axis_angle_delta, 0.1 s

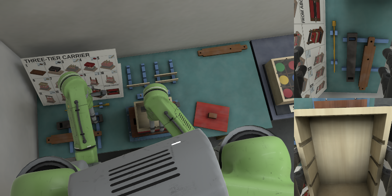R 309 -52 174, 0 0 -100, -100 1 0, 124, tips 18 -72 147, 18 67 147, -18 67 147, -18 -69 146. L 391 210 173, 0 0 -100, -100 0 0, 126, tips 18 74 147, 18 -74 147, -18 -74 147, -18 74 147. Base. Camera 94 4 1235, 26 -3 -96, -15 -99 -1

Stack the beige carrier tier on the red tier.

right position: 0.0 0.0 1.1; rotation: -0.38 0.91 0.16 0.1; gripper: 12.6; thumb: 0.0 -0.6 -0.2; index: 0.0 0.9 -0.1; middle: 0.0 0.9 -0.1; ring: 0.0 -0.8 -0.1
left index: 0.0 0.0 0.0; middle: 0.0 0.0 0.0
